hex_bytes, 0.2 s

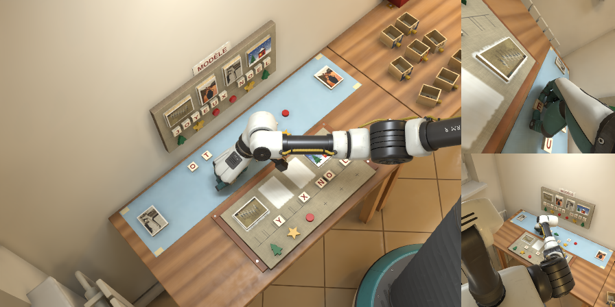R -110 1300 614, -13 98 16, -76 0 -65, 10, tips 17 30 107, 17 66 108, 7 44 74, -10 40 66, -21 39 59. Base. Camera 1298, -7 88 47, 100 8 0

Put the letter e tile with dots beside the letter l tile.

7F57FA7DB800800800FFF80C83C7E980A7B77EC8008007D88017FD7DA7FF7FD7D4800800800
